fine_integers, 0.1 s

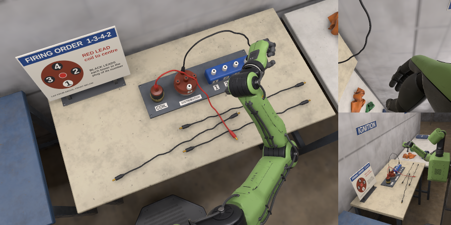R 488 -549 387, -8 -80 -59, 94 -26 22, 24, tips 15 27 124, 24 66 125, 6 66 126, -10 40 66. Base. Camera 174 -56 1242, 29 -12 -95, -39 -92 0
48807,-54889,38731,19156,13052,-7518,2387,1463,2741,12412,2353,6643,12531,648,6611,12564,-995,3994,6566,0,0,0

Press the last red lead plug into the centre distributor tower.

47761,-53341,35908,20368,12560,-6577,2385,1479,2744,12413,2307,6725,12533,630,6683,12569,-1019,3992,6526,0,0,0
